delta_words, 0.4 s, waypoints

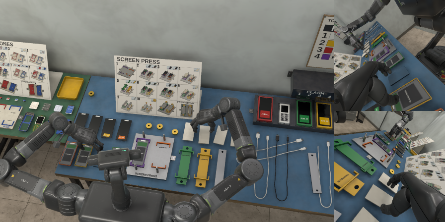R 81 1582 990, -2 100 0, -99 -2 13, 56, tips 15 12 124, 24 82 126, 6 82 125, -10 40 66, -21 39 60. L -445 1578 900, 3 100 0, -98 3 18, 64, tips 16 -7 124, 24 -86 126, 6 -86 125, -10 -40 66, -22 -39 60. Base. Camera 1635, -5 82 57, 100 6 0

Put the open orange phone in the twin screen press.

R right 0 tipaway 0t500499500i500500500m500500500r500500500l500500500 L left 117 down 5 away 2 tipaway 0 open 1t500500500i500500500m500501500r500500500l500500499
